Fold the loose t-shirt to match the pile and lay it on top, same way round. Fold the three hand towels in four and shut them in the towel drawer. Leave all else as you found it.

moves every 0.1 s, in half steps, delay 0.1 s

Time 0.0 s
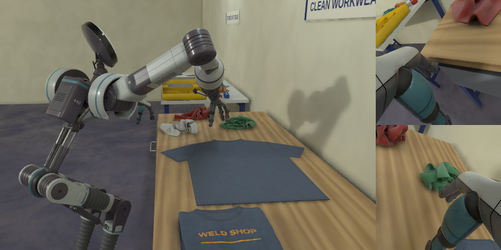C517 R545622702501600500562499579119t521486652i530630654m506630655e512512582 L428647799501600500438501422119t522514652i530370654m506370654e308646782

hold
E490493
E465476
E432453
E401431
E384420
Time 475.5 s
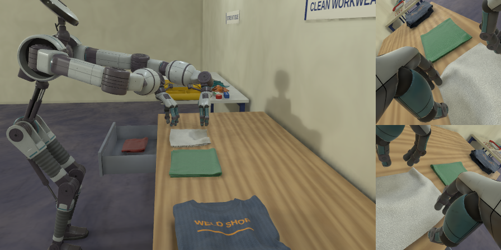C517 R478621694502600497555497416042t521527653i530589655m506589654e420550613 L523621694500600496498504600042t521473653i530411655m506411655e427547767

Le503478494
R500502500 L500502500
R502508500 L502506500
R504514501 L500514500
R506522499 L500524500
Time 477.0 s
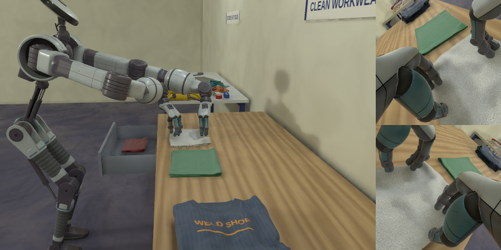C517 R483636693502600497555497416042t521527653i530589655m506590654e420557617 L523637695500600496498504600042t521473653i530411655m506411655e424557754

R500518500 L496518499
hold
Lt501500500
hold
hold
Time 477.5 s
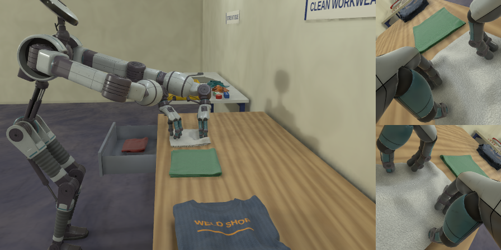C517 R483640693502600497555497416042t521527653i530589655m506590654e420559617 L522640694500600496498504600042t520473653i530411655m506411655e422559750

L502504500500500500500i500499500
Rt500503500i500498500m500498500 Lt501498500i500502500m500502500
Rt500506500i500495500m500495500 Lt501495500i500505500m500505500
Lm500505500
Rt500505500i500495500m500495500 Li500505500m500505500
Rt500505500i500495500m500495500 Lt500496500i500505500m500505500
Rt500505500i500495500m500495500 Lt500496500i500506500m500505500
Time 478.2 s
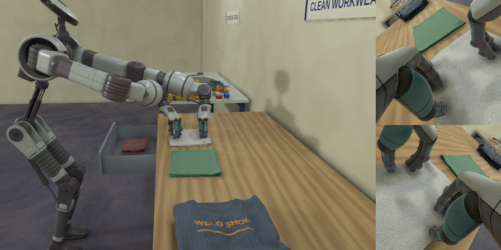C517 R483640694502600497555497416033t521532653i530585655m506585654e420559617 L522640695500600496498504600034t521470653i530416655m506416655e422559750

Rt500505500i500495500m500495500 Lt500495500i500506500m500505500
Rt500505500i500494500m500495500 Lt500495500i500506500m500505500
Rt500505500i500494500m500495500 Lt500495500i500506500m500505500
Rt500506500i500494500m500495500 Lt501495500i500506500m500505500
Rt500506500i500494500m500495500 Lt501494500i500507500m500505500
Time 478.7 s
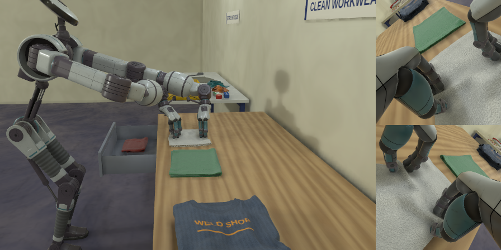C517 R483640694502600497555497416019t521538654i530577655m506578654e420559617 L522640694500600496498504600021t521465653i530424655m506424655e422559750

Rt500506500i500493500m500495500 Lt500494500i500507500m500506500
Rt500506500i500493500m500495500 Lt500494499i500508499m500506499
Rt500507499i500492499m500494500 Lt500493499i500508499m500506499
Rt500508499i500491499m500494500 Lt500497499i500508498m500506499
Rt500504499i500493499m500493499 Li500507499
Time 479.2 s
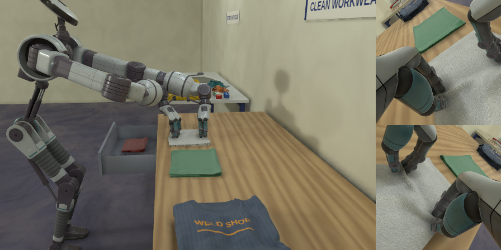C517 R483640693502600497555497416007t522543654i530570656m506571655e420559617 L522640694500600496498504600009t521461654i530432656m506431655e422559750

Rt500505499m500497499 Li499503499m500506499
Rt501516495i499488496m500494497 Lm500506499
Rt502526491i499482493m501491496 Li499503499m500501499
Rt503532488i498478491m501489495 Lt502486497i500510497m500504498
Lt503476493i499516494m500507496
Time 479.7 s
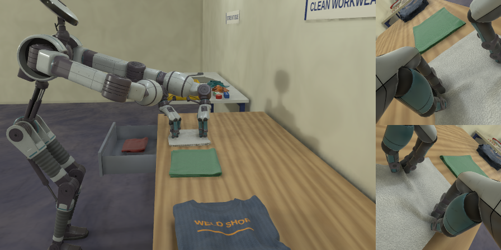C517 R483640693502600497555496416002t522544654i531567656m506568655e420559617 L522640694500600496498504600008t521462654i530435655m506434655e422559750

Lt503470490i499520491m501510495
Lt503471490i499520492m501510495
Rt505531488
Lt505471490
Li503519492m501510496
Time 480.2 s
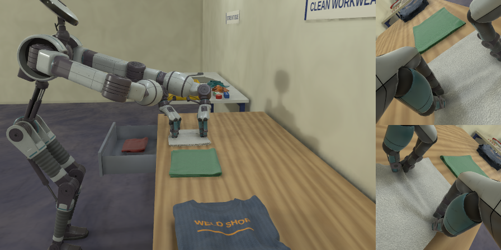C517 R483640694502600497555496416001t520545654i525567656m506566655e420559617 L522640694500600496498504600003t519460654i525438654m506435655e422559750

hold
Lt505470489
Lm500510495
hold
hold
hold
Lt503469489
hold
Lm501510495
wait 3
R498496498 L502496500e504496513
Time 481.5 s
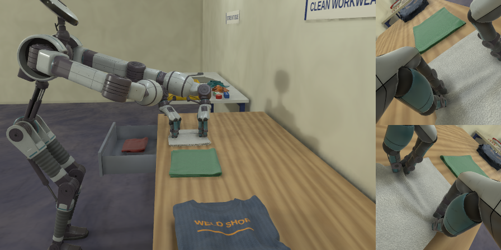C517 R483640694502600497555497416001t520545654i525566656m506566655e420559617 L522640694500600496498504600002t522460654i533439655m506436655e422559750

R498488498 L504488501e508490526
R500478500 L504478501e511484541
R500472500 L502472502e514482549
R500466502 L502466502
R498468500 L500466502
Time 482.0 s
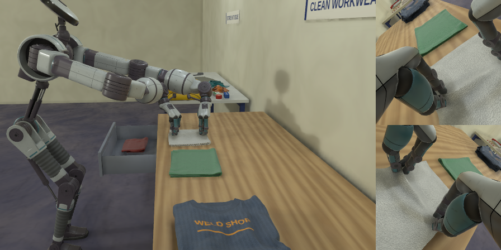C517 R483635693502600497555496416001t520545654i525567656m506566655e420557617 L523635694500600497498503600002t522460654i533439655m506437655e425556757

R498472500 L500470500
R498480498e502484498 L500476500
R500488500 L500486500
hold
hold
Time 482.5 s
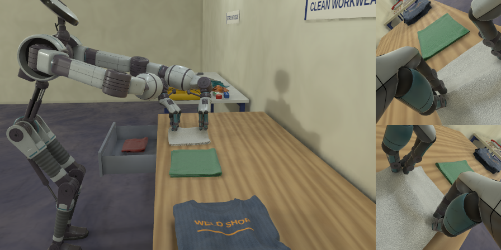C517 R483629693502600497555497416001t520545654i525567656m506566655e421553616 L523629694500600496498504600002t522460654i533439655m506437655e426552764

hold
hold
R498492500 L500492500
R496484499 L498482500
R496476499 L498474502
R496474499 L498472502
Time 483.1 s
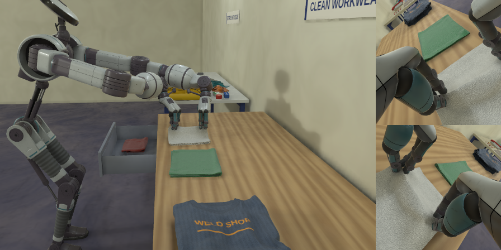C517 R483627693502600497555497416001t520545654i525567656m506566655e421553615 L523627694500600496498504600002t522460654i533439655m506437655e427551766

R496468501 L498468502
R494464501e503478496 L496462499
R494460501e507458497 L496454501
R492456499e508446499 L494450501
R492448501e507436497 L492446501
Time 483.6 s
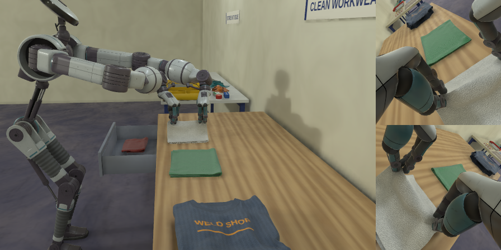C517 R481618693502600497555496416001t520545654i525567656m506566655e421547614 L521617694500600496498504600002t522460654i533439655m506437655e428546773

R490446500e506430499 L491444503
R488442500e504418499 L490440500
R486442498e502412500 L487440502
R483448495500494502500e496418497 L482450509500492500500
R479462494500488502500e489446484 L477466518500484500500
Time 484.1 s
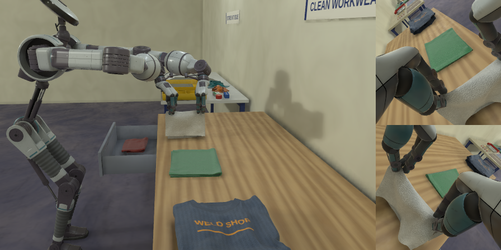C517 R479603693503600497555496417001t520545654i525567656m506566655e422528614 L519603694501600496497504600002t522460654i533439655m506437655e429537781

R475480494500482502500e484474475 L471482525500478500500
R473492491500478502500 L469494525500476500500e488476581
R473502489500474502500 L469500527500474502500e484478578
R475500490500474500500 L467502527498474502500e483470572
R475500490500474500500 L467500529498474500500
